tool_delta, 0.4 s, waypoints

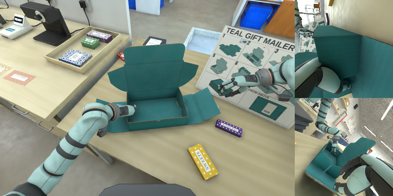R 305 424 342, -41 91 3, -91 -41 10, 19, tips 13 24 104, 18 56 105, 4 55 105. L -86 525 338, -8 74 67, -99 0 -12, 0, tips 11 -32 104, 17 -41 104, 1 -43 105. Base. Head 0 45. Camera 547, 0 80 60, 100 0 0

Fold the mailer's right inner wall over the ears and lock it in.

R501453553493495506501t500501500i500500500m500500500 L504500505500498500500t507470484i498518490m503510495 B500500500
